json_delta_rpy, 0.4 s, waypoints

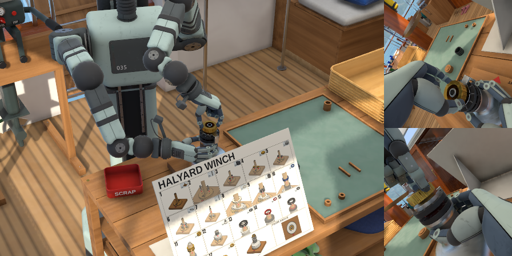R 497 183 121, -38 92 -7, 92 38 1, 45, tips 13 11 104, 18 68 105, 4 69 105, -10 69 102. L 500 186 190, 1 0 -100, -4 -100 0, 23, tips 12 -15 104, 13 -63 105, 5 -38 53, -8 -36 47. Base. Camera 1838 -141 1172, -79 16 -59, 20 98 0

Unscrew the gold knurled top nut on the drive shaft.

{"right": {"position": {"x": 0.0, "y": -0.6, "z": 1.3}, "grip": 0.38, "thumb": {"thumb_x": 3.0, "thumb_y": 38.0, "thumb_z": -12.0}, "index": {"index_x": -1.2, "index_y": -22.4, "index_z": -5.0}, "middle": {"middle_x": -0.3, "middle_y": -13.3, "middle_z": -3.0}, "ring": {"ring_x": 0.5, "ring_y": -7.0, "ring_z": -0.8}}, "left": {"position": {"x": -1.8, "y": -0.4, "z": -0.8}, "rotation": {"roll": 0.1, "pitch": 0.4, "yaw": -6.5}, "grip": 0.12, "thumb": {"thumb_x": 0.1, "thumb_y": 1.0, "thumb_z": 0.0}, "index": {"index_x": 0.8, "index_y": 0.0, "index_z": 0.0}, "middle": {"middle_x": 0.0, "middle_y": 0.0, "middle_z": -0.1}, "ring": {"ring_x": 0.0, "ring_y": 0.3, "ring_z": 0.5}}, "base": {"forward": 0.0, "left": -0.1, "turn_left": 0.0}}
